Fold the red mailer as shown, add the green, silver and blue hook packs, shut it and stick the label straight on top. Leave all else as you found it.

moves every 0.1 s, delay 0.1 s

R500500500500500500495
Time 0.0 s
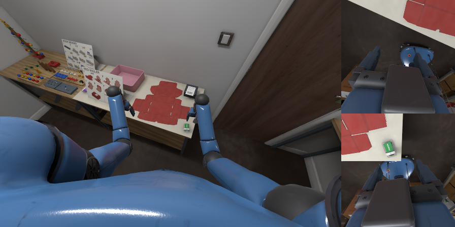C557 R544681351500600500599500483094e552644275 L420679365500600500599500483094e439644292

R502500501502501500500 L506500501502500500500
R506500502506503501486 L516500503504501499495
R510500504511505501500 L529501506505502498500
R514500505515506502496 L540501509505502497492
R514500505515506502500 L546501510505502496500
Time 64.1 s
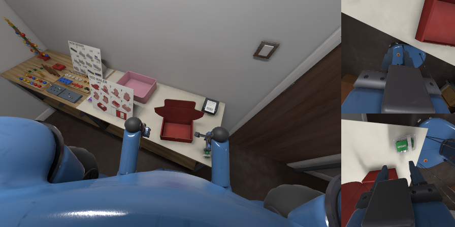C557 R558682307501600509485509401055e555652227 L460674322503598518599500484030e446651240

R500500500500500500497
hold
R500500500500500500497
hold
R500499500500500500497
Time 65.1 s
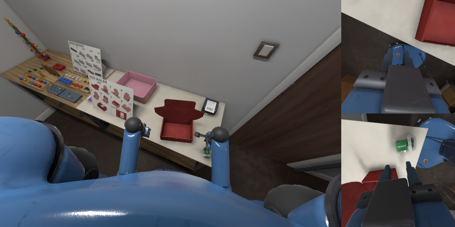C557 R558682307501600509485509401040e555652227 L460674322503598518599500484030e446651240

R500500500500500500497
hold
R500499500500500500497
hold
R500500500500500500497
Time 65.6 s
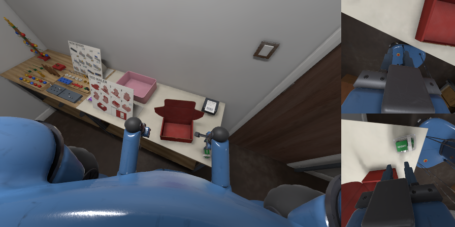C557 R558682307501600509485509401034e555652227 L460674322503598518599500484030e446651240

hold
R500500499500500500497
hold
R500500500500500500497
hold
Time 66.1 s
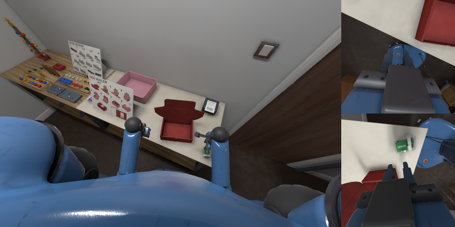C557 R558682307501600509485509401025e555652227 L460674322503598518599500484030e446651240

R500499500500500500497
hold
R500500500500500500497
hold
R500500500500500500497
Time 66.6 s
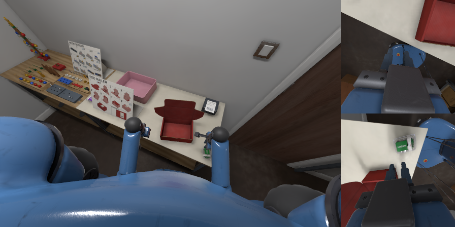C557 R558682307501600509485509401019e555652227 L460674322503598518599500484030e446651240

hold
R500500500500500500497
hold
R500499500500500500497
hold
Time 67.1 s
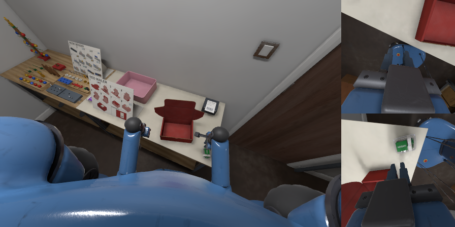C557 R558682307501600509485509401010e555652227 L460674322503598518599500484030e446651240

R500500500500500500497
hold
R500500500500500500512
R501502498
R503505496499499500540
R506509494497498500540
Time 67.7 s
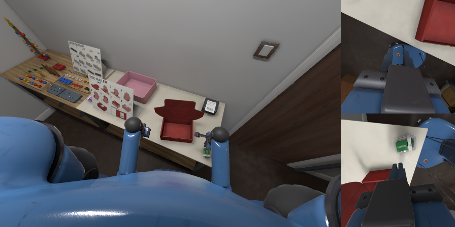C557 R558683306501600509486509401010e555652226 L460674322503598518599500484030e446651240

R508513493496498500540
R510515491496498500540
R510515491497497500540
R508513492497498500533
R506509494497499500500
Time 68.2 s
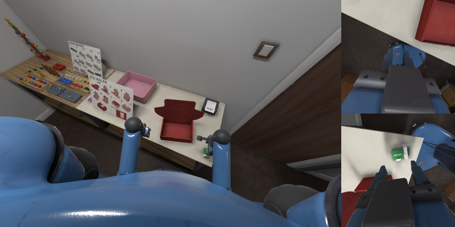C557 R563689302500600503490503401075e554651224 L460674322503598518599500484030e446651240

R503505497
R501502499
hold
hold
R500513499500501500500
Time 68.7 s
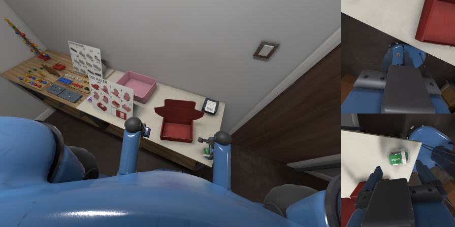C557 R564692301500600500491500400094e553651223 L460674322503598518599500484030e446651240

R500526498500503500500
R500531498
R500529499
R500524500
R500517500
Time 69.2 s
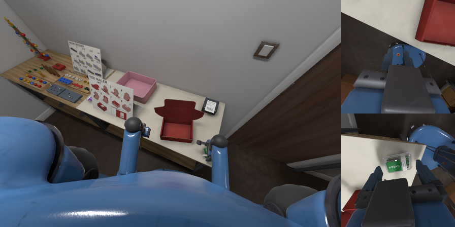C557 R564705300500600500488500401094e553651221 L460674322503598518599500484030e446651240

R500508500
R500502500
hold
R500500500500500500497
hold
hold
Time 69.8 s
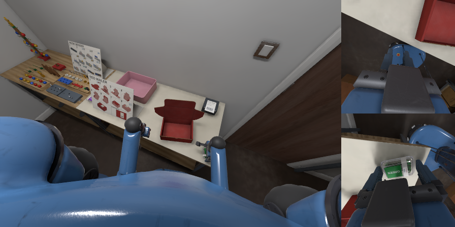C557 R564710300500600500488500401094e553651221 L460674322503598518599500484030e446651240

hold
R500499500500500500497
hold
R500500500500500500497
hold
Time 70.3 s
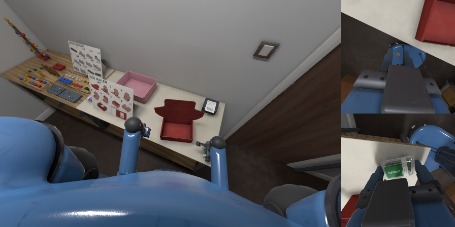C557 R564709300500600500488500401085e553651221 L460674322503598518599500484030e446651240

R500500500500500500497
hold
R500499499500500500497
hold
R500500500500500500497
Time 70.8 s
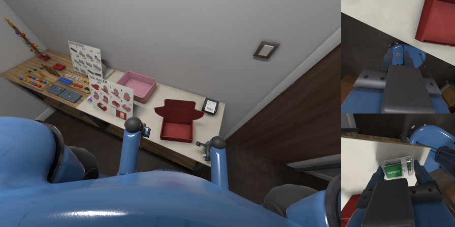C557 R564710300500600500488500401081e553651221 L460674322503598518599500484030e446651240

R500500500500500500497
hold
R500500500500500500497
hold
R500498500
R500488500
R500476500
R500463500502500500500
R499454501503500500500
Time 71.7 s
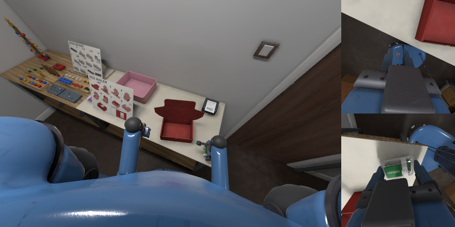C557 R564704300500600500488500401081e553651221 L460674322503598518599500484030e446651240

R494452506504500500500
R486457514506500500500
R476471524506500500500
R468485532504500501500
R464493536503500502500
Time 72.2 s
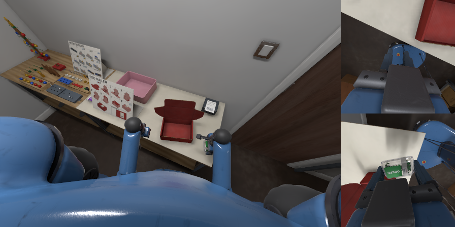C557 R558682306500600510488510401081e555652226 L460674322503598518599500484030e446651240

R464497537
R463498537500500502500
R463498537
R464500536498500501500
R465505535496500500500
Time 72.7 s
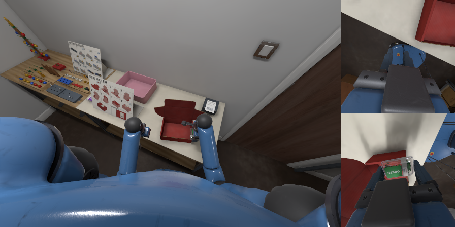C557 R536679329498599511488511401081e552651252 L460674322503598518599500484030e446651240

R472520528494500499500
R482536518494500499500
R492546509495500500500
R499548502497500500500
R501537499
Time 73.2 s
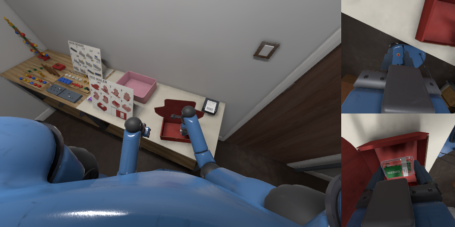C557 R525693339500600501488501401081e548648263 L460674322503598518599500484030e447651240

R501524499
R501518500
R501515500
R500509500
hold
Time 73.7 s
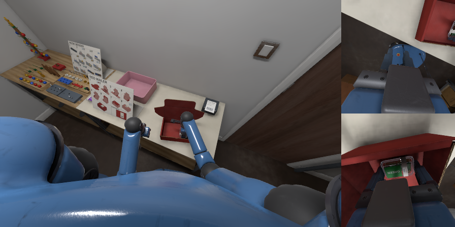C557 R525708340500600500488500401081e548648263 L460674322503598518599500484030e446651240

hold
hold
R500500500500500500510 L500500500500500500521
hold
hold
hold
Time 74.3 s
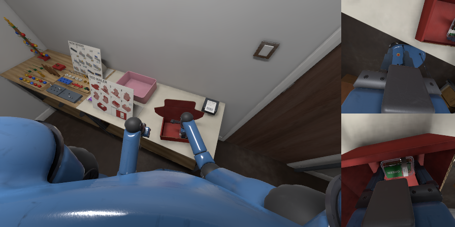C557 R525709340500600500488500401085e548648263 L460674322503598518599500484030e446651240

hold
hold
hold
hold
R500494499 L500499500500500500521
R500485499
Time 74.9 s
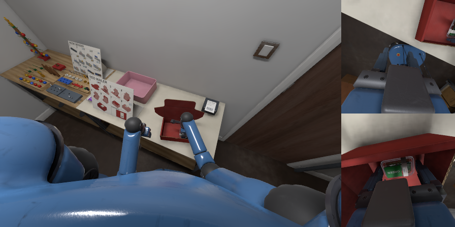C557 R525708340500600500488500401091e548648263 L460674322503598518599500484058e446651240

R500474500 L500500500500500500529
R500463500
R501456498502496500500
R502453494503487500500
R505459485505474499500
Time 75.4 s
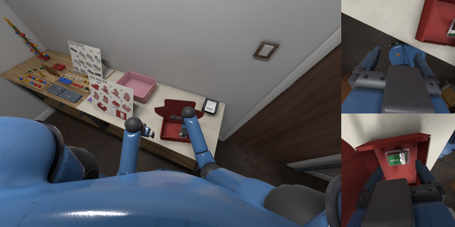C557 R526690339499600503493503400091e548648262 L460674322503598518599500484094e446651240

R509471473508461497500
R513481465509452496500 L500499499
R515488463507449494500
R515491463505449493500
R514492464504450492500
